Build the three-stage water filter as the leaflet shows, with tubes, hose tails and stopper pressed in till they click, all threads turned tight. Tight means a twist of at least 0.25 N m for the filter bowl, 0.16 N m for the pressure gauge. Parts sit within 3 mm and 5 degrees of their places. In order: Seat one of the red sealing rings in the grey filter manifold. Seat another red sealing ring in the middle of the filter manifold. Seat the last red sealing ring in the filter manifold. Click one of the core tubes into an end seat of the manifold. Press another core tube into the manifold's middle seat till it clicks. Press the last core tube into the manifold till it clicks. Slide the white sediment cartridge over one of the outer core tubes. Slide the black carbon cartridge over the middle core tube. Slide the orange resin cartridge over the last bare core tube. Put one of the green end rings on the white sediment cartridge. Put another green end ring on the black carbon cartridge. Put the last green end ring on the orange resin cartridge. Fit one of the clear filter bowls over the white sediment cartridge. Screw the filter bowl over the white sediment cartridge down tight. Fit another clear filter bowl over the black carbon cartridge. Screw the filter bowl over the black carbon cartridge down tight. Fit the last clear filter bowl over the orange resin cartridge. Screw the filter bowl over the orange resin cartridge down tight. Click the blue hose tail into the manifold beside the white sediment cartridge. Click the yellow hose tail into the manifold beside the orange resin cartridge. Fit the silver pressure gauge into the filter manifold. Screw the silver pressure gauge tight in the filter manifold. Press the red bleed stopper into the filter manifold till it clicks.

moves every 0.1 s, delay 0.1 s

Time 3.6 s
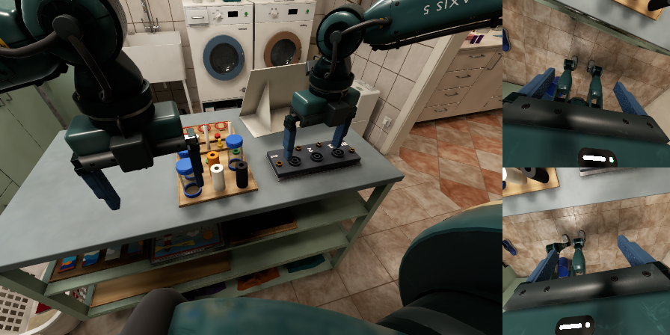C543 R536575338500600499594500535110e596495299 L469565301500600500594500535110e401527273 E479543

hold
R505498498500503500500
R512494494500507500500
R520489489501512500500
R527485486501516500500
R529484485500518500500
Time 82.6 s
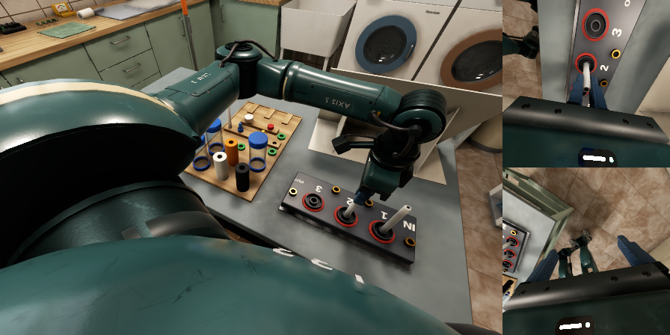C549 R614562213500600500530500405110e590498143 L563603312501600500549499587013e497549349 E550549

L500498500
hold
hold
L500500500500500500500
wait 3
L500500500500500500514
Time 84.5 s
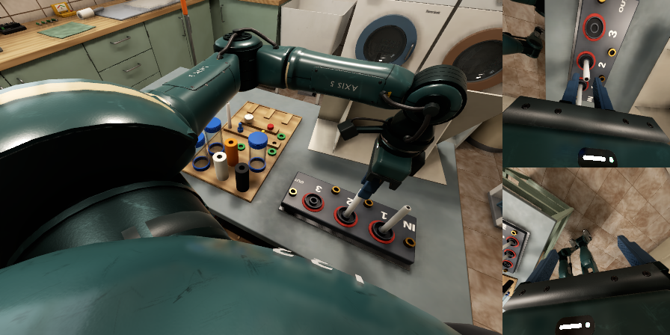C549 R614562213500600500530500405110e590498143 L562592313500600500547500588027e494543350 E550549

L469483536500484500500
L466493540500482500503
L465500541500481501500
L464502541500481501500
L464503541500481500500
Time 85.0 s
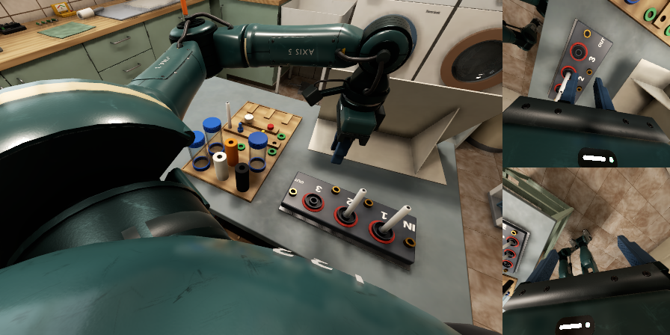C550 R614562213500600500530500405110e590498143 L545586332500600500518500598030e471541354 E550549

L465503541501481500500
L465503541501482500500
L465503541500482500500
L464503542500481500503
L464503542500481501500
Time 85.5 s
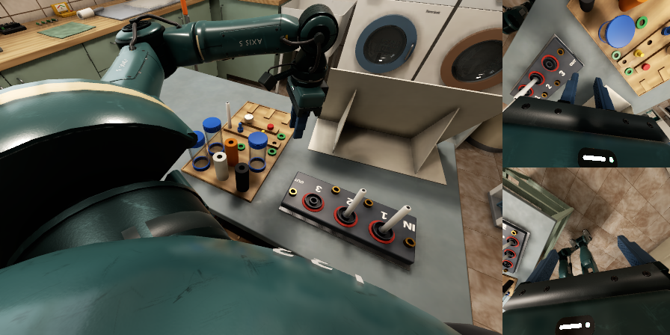C550 R614562213500600500530500405110e590498143 L529587352500600500488500599030e454542352 E550549

L465503541500481501500
L465503541500482500500
L464503541501482500500
L464503541501481500500
L465503541501481500503
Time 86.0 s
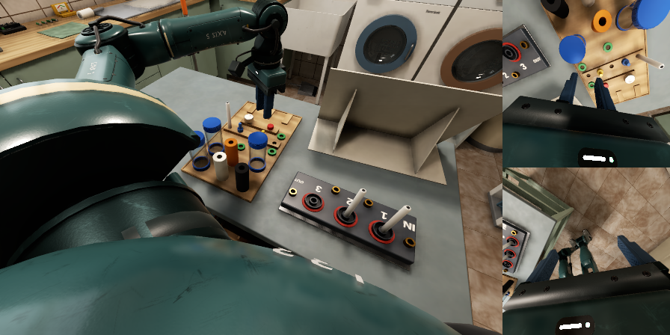C550 R614562213500600500530500405110e590498143 L508589376500600500452500588033e438542347 E550549

L465503541500481500500
L465504541500481500500
L466505540500482501500
L470509536501484501500
L475513530501487500500e502499502
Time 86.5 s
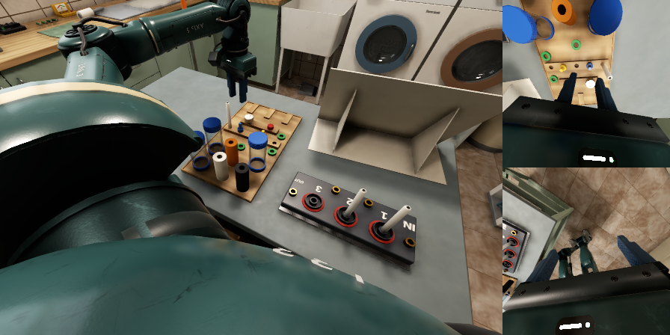C550 R614562213500600500530500405110e590498143 L490591398500600499425500567036e436542346 E550549

L484515519501492500500
L492513509501496500500
L497509503
L499503501
L500500500500500500500
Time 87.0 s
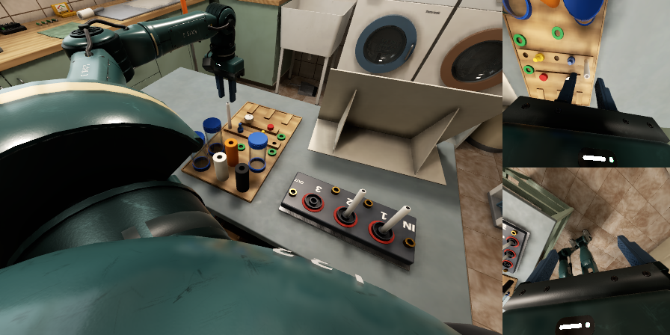C550 R614563213500600500530500405110e590498143 L484598405500600500419500558036e436542346 E550549

hold
hold
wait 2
L501508501
L502517502
L502523501
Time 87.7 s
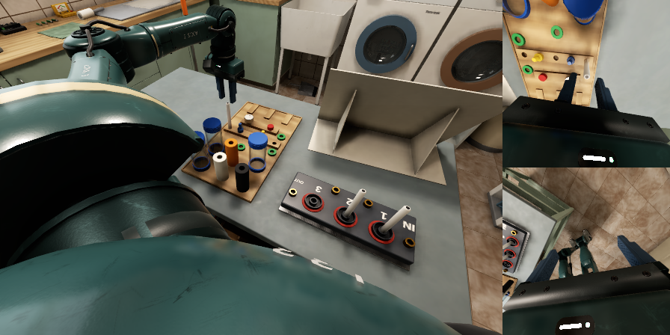C550 R614563213500600500530500405110e590498143 L485601405500600500419500558036e437543347 E550549

L501523500
L500519500
L500513500
L500507500
hold
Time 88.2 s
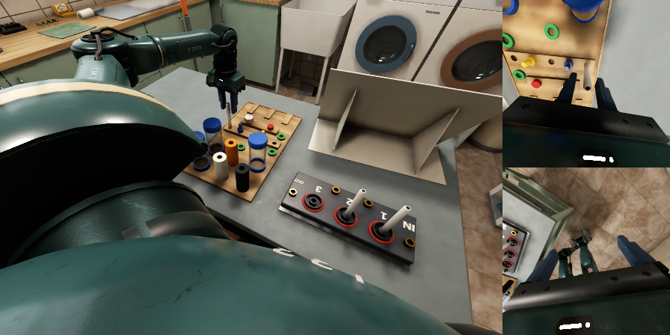C550 R614563213500600500530500405110e590498143 L485609405500600500419500558036e438545347 E550549

hold
L500499500500500500465
hold
hold
hold
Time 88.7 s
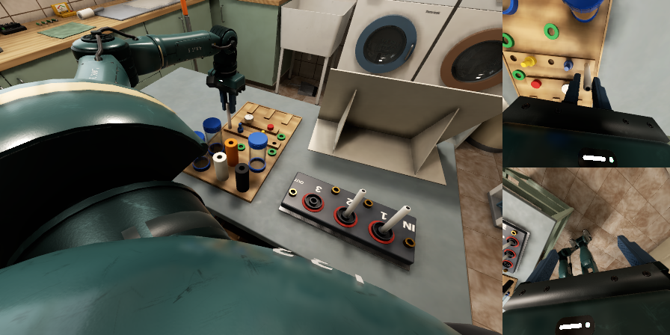C550 R614563213500600500530500405110e590498143 L485609405500600500419500558014e438545347 E550549

hold
hold
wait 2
L500494500
L500486500
L502477499
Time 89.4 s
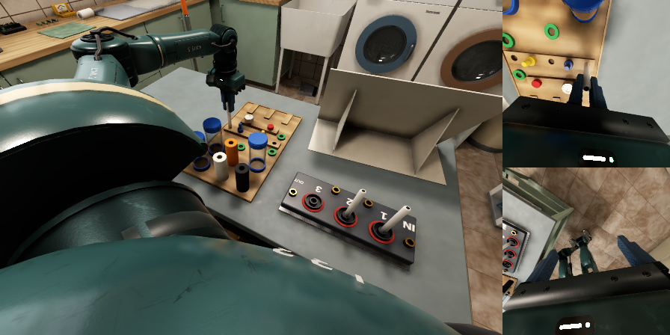C550 R614563213500600500530500405110e590498143 L485608405500600500419500558013e438545347 E550549

L505470496500502500500
L515465490500506500500
L526465483499511500500
L538475477499515500500
L544487472500518501500e514497507
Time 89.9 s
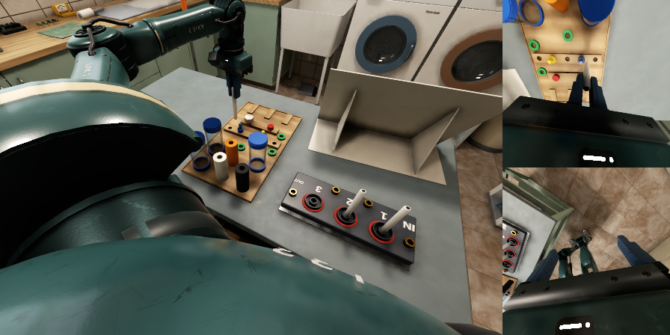C550 R614563213500600500530500405110e590498143 L495591399500600500428500569013e440542348 E550549

L544496470500519500500e516497507
L543499468500519500500
L541501467499519500500
L538502465499519500500
L535502462499519500500
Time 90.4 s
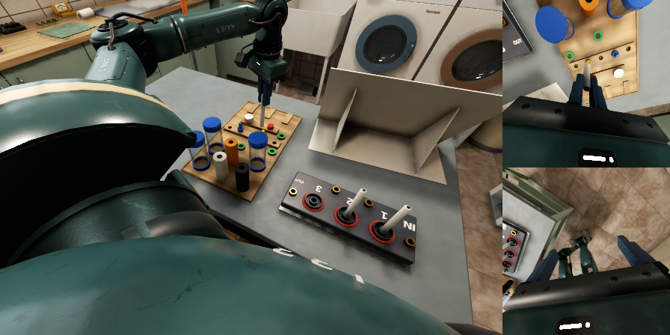C550 R614562213500600500530500405110e590498143 L515589384499600500453499588013e447541351 E550549

L532502460500519500500
L530502459500519499500
L528501457499519499500
L525501456499519500500
L523502454500519500500e519500503
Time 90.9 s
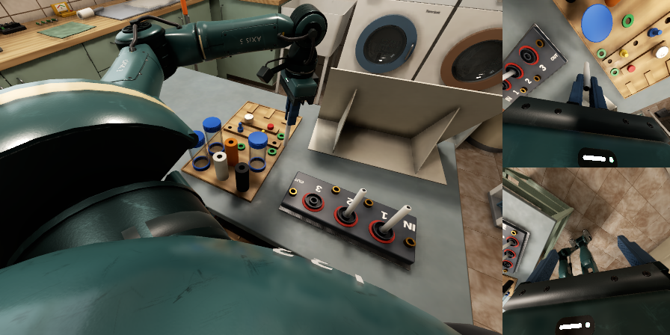C550 R614562213500600500530500405110e590498143 L532590359500600500489500599013e457543353 E550549

L521502452500519500500e519497503
L519501450499519500500e522499502
L517501450499519500500
L515503450500518500500
L513507453500517500500
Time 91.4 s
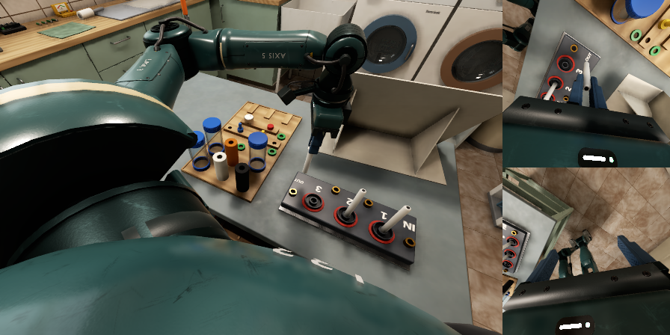C550 R614562213500600500530500405110e590498143 L541591336500600500520500598013e467543354 E550549

L511510460499514500500
L507513476499508500500
L502514491500503500500
L500509499
L500504500
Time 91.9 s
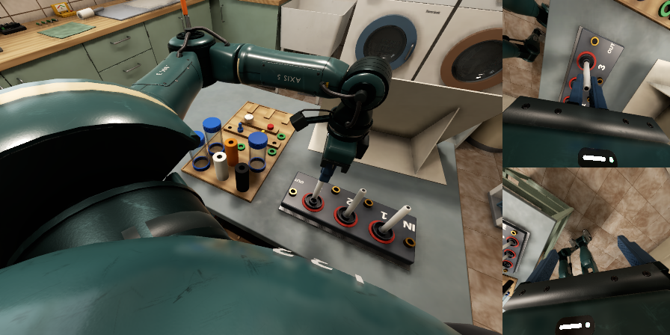C550 R614562213500600500530500405110e590498143 L544597322499600500537500593013e476546353 E550549

hold
L500500500
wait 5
L500504500
L500507500
L500508501
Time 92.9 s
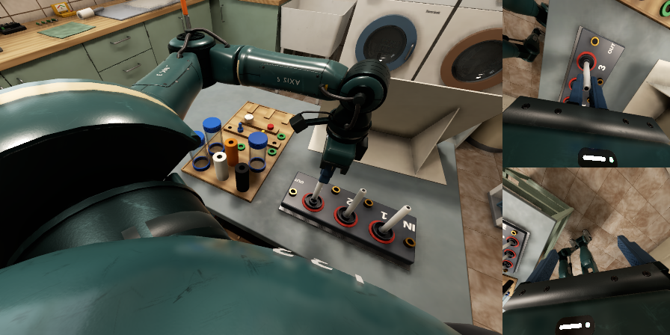C550 R614562213500600500530500405110e590498143 L544598322499600500536500593013e476547353 E550549

L501507501
L500506500
L500506499
hold
hold
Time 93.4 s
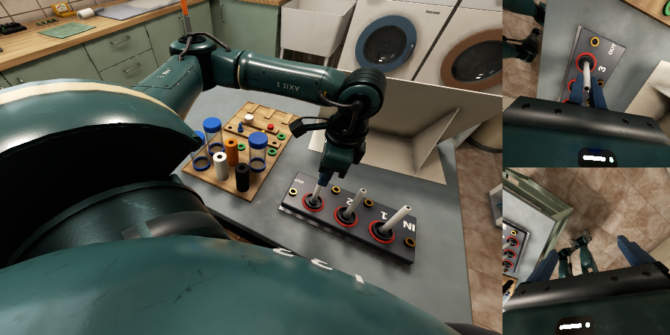C549 R614562213500600500530500405110e590498143 L545600322500600501536499593013e477548354 E550549

hold
L500502500
L500498500
L500498498
L500498497
hold
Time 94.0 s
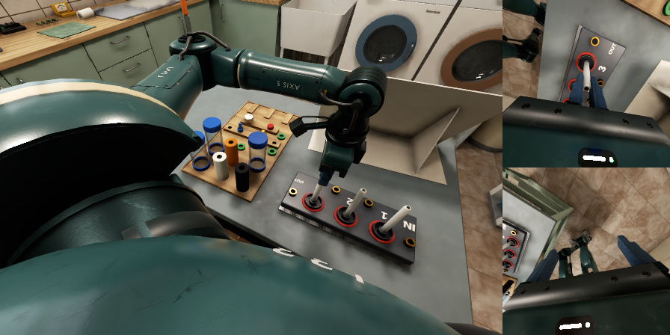C550 R614562213500600500530500405110e590498143 L544600322500600500536500593013e476547353 E550549

L501501499
L501503500
L500505500
L500504500
hold
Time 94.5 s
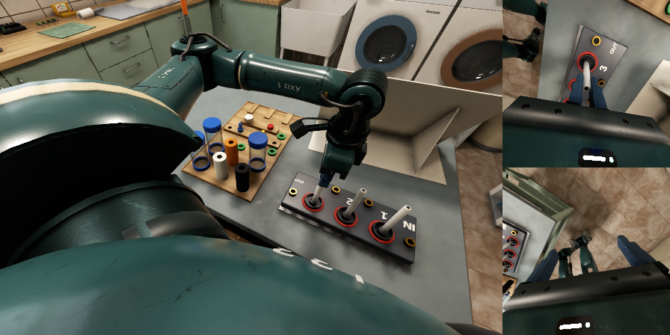C550 R614562213500600500530500405110e590498143 L545600321500600500537500593013e477548353 E550549

hold
L500501500
L499498500
L498498501
L497498501
hold
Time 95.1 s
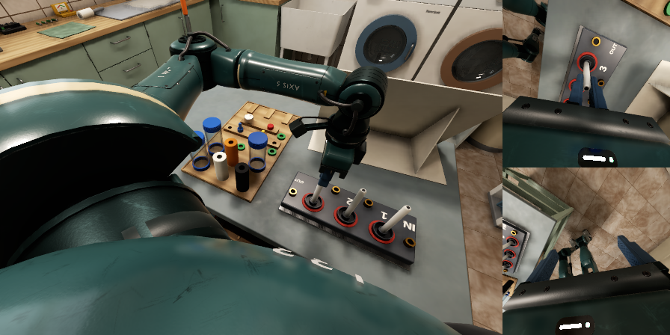C550 R614562213500600500530500405110e590498143 L544600321500600500536500593013e476548353 E550549

L499501500
L500504500
L500506500
hold
hold
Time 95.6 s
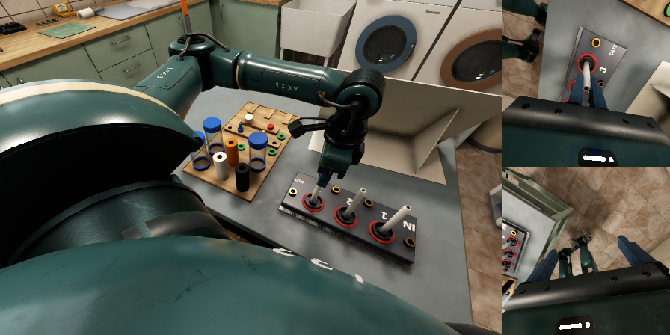C549 R614562213500600500530500405110e590498143 L544600322500600500536500593013e476548354 E550549

hold
L500501500
L501498500
L503498501
L505498501
hold
L501501500
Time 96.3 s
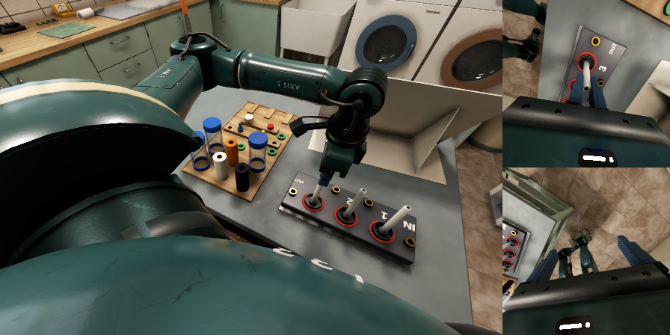C550 R614562213500600500530500405110e590498143 L545600322500600500537500593013e477548353 E550549

L500504500
L500505500
L500504500
hold
hold
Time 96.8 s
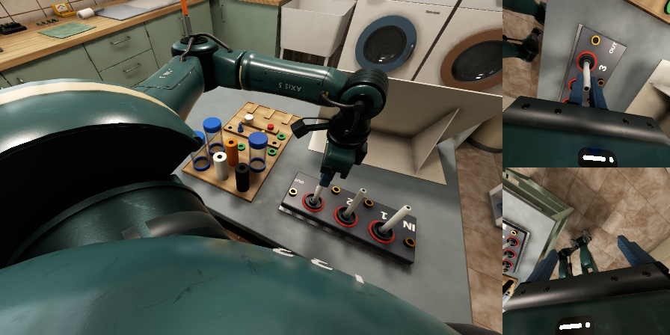C549 R614562213500600500530500405110e590498143 L545600322500600500537500593013e477548353 E550549

L500501501
L500498501
L498498502
L497498503
L497500502
L499501501
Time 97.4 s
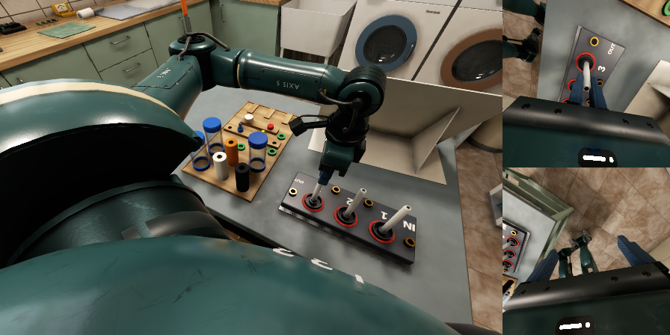C550 R614562213500600500530500405110e590498143 L544600323500600500536500593013e476548353 E550549

L500504500
L500505500
L500504500
hold
hold
L500501500e501497500
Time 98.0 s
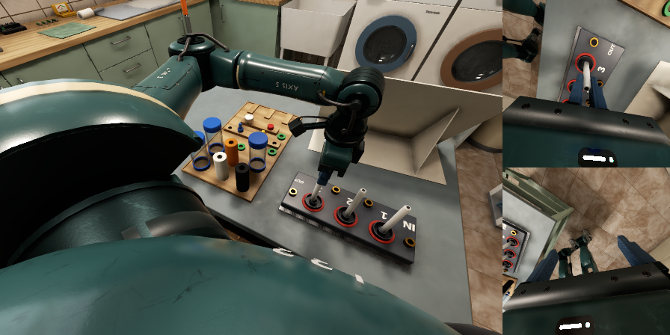C549 R614562213500600500530500405110e590498143 L544600323500600500536500593013e476548354 E550549

L500498500
L499497499
L498498498
hold
L500501500
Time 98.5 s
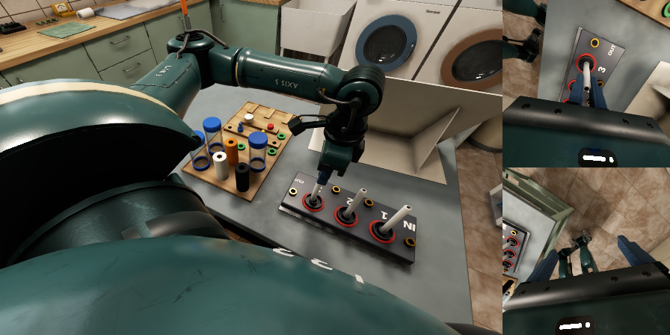C550 R614562213500600500530500405110e590498143 L544599322500600500536500593013e475547354 E550549

L500504500
L500505500
L500504500
hold
hold
L500501500
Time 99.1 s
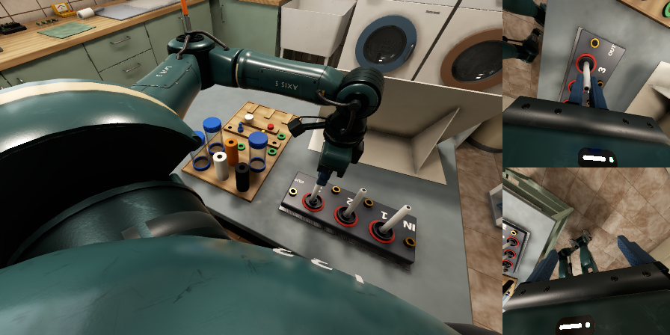C549 R614562213500600500530500405110e590498143 L544600322499600500536500593013e475547354 E550549

L500498500
L502497500
L504498501
L504500501
L502501501
L500503500
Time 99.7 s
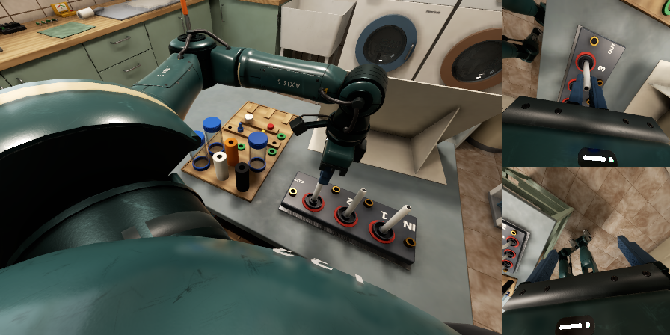C550 R614562213500600500530500405110e590498143 L545600322500600500537500593013e476547353 E550549

L500505500
L500504500
L500504500
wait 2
L500501500
L500498500
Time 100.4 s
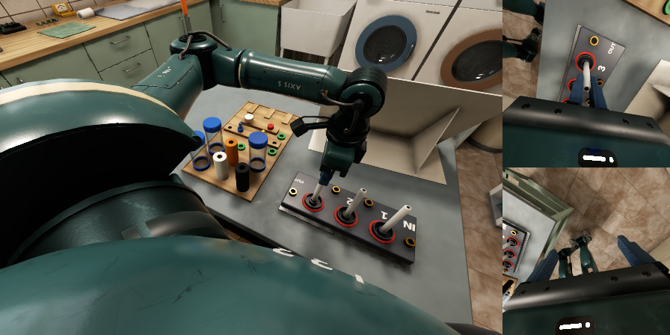C549 R614562213500600500530500405110e590498143 L545600323500600500537500593013e477547353 E550549

L501497497
L501498495
L501500496
hold
L500503500
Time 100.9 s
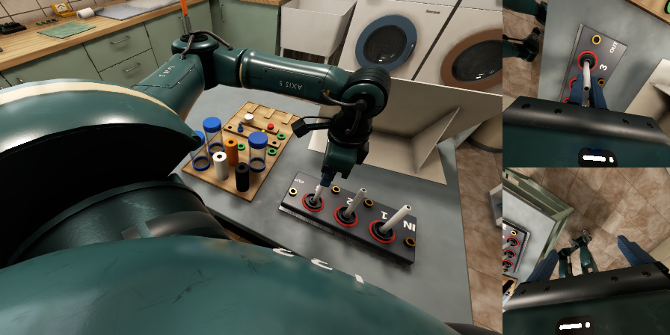C550 R614562213500600500530500405110e590498143 L545600321500600500536500593013e477547353 E550549

L500505500
L500505500
hold
L500504500
hold
L500503500
L500501500
L500498500
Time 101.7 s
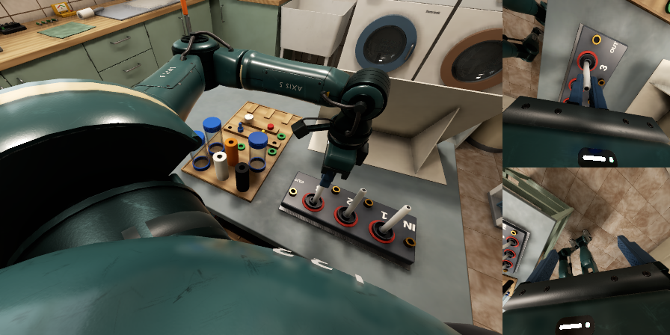C549 R614562213500600500530500405110e590498143 L545600321500600500536500593013e478547353 E550549

L498497499
L496498499
L496500499
L498501500
L500503500
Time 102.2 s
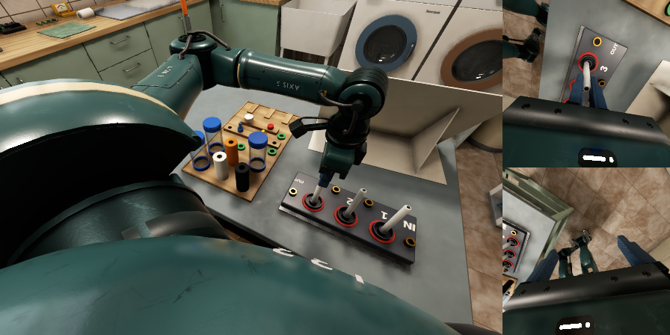C550 R614562213500600500530500405110e590498143 L544600321500600500537500593013e476547353 E550549

L500505500
L500504500
hold
L500504500
hold
L500503500
L500501500
L500498500
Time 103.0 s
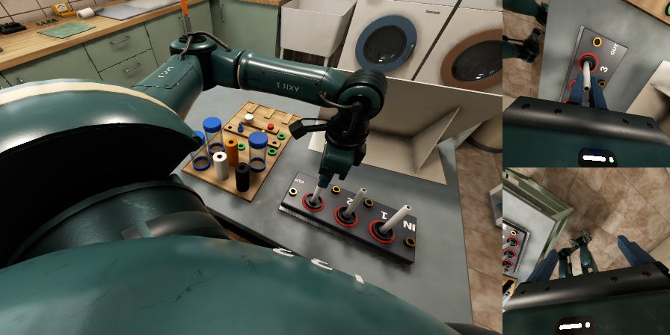C550 R614562213500600500530500405110e590498143 L544600321500600500536500593013e476547353 E550549

L503497503
L505498505
L505500504
L502501502
L500503500
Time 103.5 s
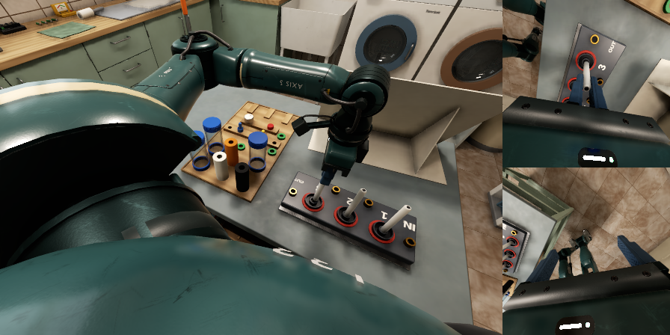C550 R614562213500600500530500405110e590498143 L546600322500600500536500593013e477547353 E550549

L500505500
L500504500
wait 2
L500501500
L499498500
L495497499
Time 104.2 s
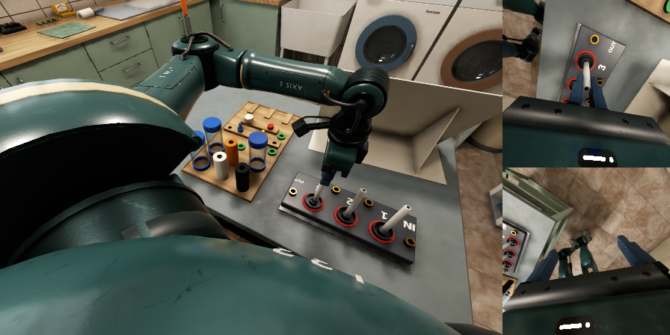C549 R614562213500600500530500405110e590498143 L546600322499600500537500593013e477547353 E550549

L492498498
L493500498
L497501499
L500503500
L500505500
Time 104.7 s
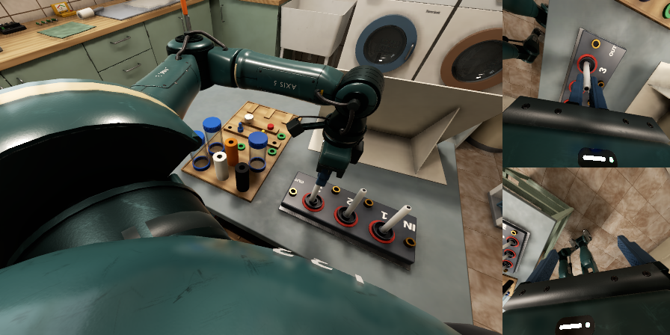C550 R614562213500600500530500405110e590498143 L543600322500600500536500593013e475547353 E550549

L500504500
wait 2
L500500500
L500498500
L503497503
L506498505
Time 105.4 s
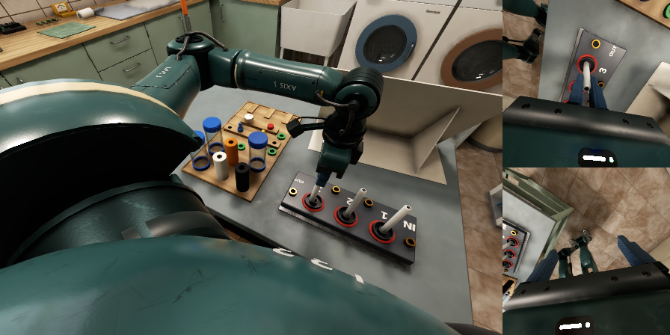C550 R614562213500600500530500405110e590498143 L543600322500600500537500593013e475547353 E550549

L505500504
L502501502
L500503501
L499505500
L500504500
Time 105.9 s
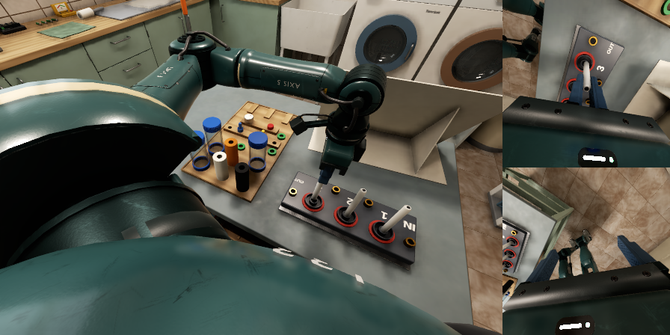C550 R614562213500600500530500405110e590498143 L545600323500600500537500593013e476547353 E550549

hold
hold
L500500500
L499498500
L497497499
L496498499
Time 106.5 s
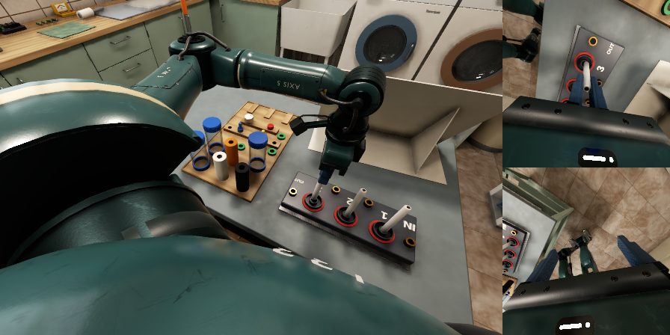C550 R614562213500600500530500405110e590498143 L545600323500600500537500593013e476547353 E550549

L497500499
hold
L500503500
L500505500
L500504500
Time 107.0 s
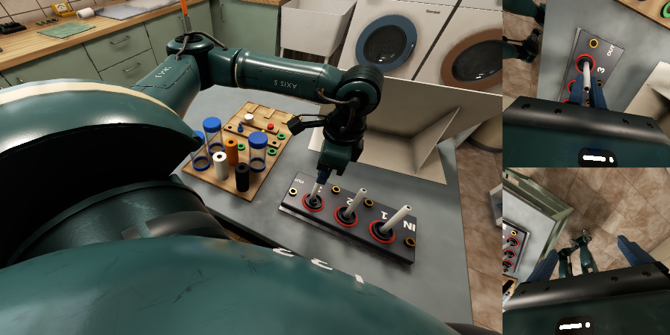C550 R614562213500600500530500405110e590498143 L544600323500600500536500593013e475547353 E550549

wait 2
L500500500
L500497499
L503496498
L505497496
hold
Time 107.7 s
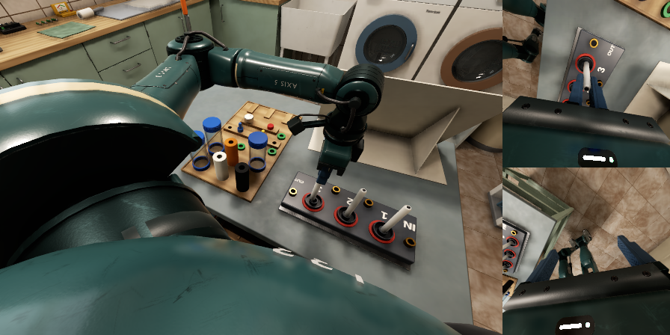C550 R614562213500600500530500405110e590498143 L544599322500600500537500593013e476547353 E550549

hold
hold
hold
hold
L500502500
L500505500e500499500
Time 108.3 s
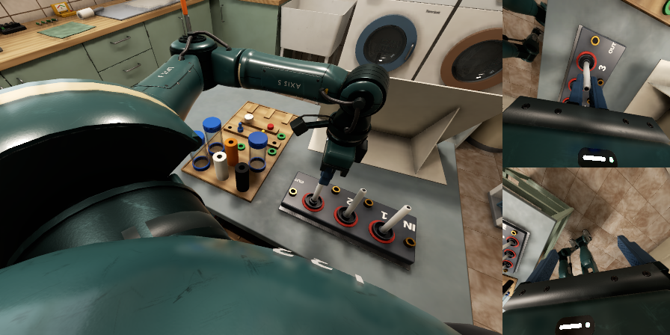C550 R614562213500600500530500405110e590498143 L545599322500600500537500593013e477547353 E550549

L500506500e500499500
L501505500
hold
L500502500
hold
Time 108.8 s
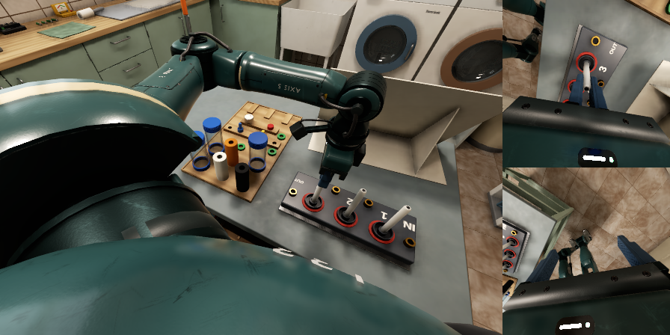C550 R614562213500600500530500405110e590498143 L545602322499600500536500593013e477548353 E550549

hold
L500503500
L500507500
L500509500
L500509500
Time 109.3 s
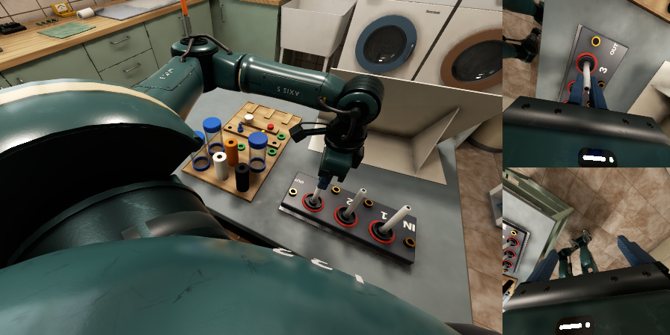C550 R614562213500600500530500405110e590498143 L545603322499600500537500593013e477548353 E550549

L500513500
L500515501
L500515500
hold
hold
hold
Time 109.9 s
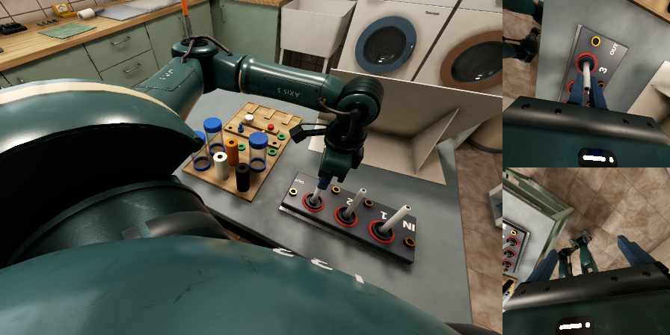C549 R614563213501600500530500405110e590498143 L545604322500600501537499593013e477549354 E550549

L500511500
L500507500
L500502500
L500499500
L500498500
hold
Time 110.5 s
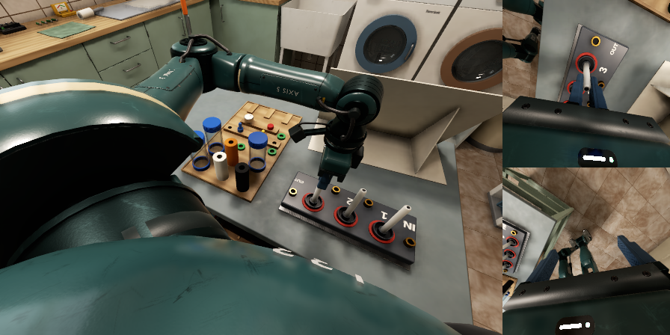C550 R614562213500600500530500405110e590498143 L545603322500600500537500593013e476549353 E550549

hold
L500500500500500500500
hold
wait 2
L500500500500500500514
hold
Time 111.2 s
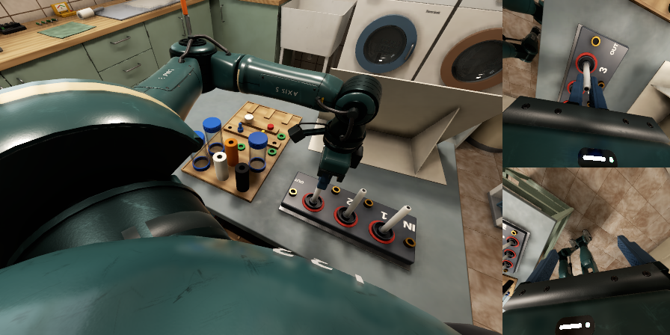C550 R614562213500600500530500405110e590498143 L545603322500600500537500593013e476549353 E550549

hold
hold
hold
hold
L500490500500500501500
L500480500
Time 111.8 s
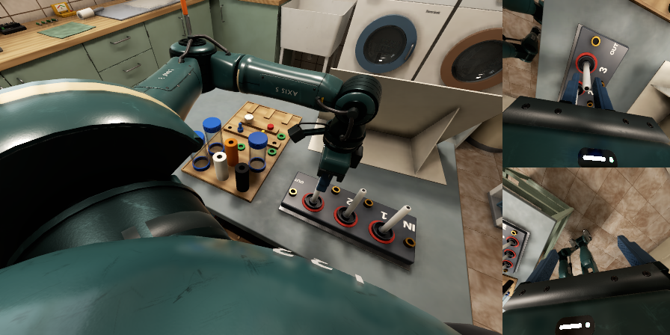C550 R614562213500600500530500405110e590498143 L545603322500600500537500593027e476549353 E550549

L499472500
L494470502500498500505
L479474509500492500500
L462482516500486500506
L451494521500482500500
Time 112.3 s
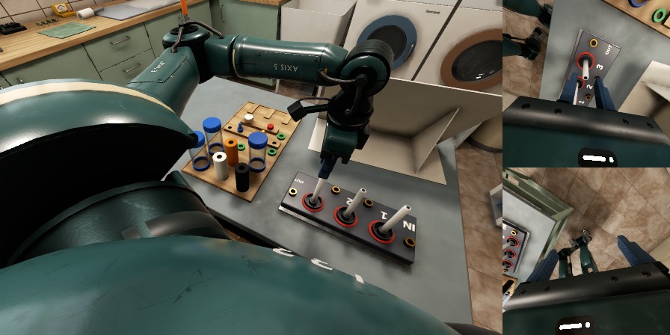C550 R614562213500600500530500405110e589498143 L541590323500600500532500595032e472543354 E550549

L448503522500481500506
L448509521500481501500
L449511521500481501506
L449512522500481500500
L448512522500481500505
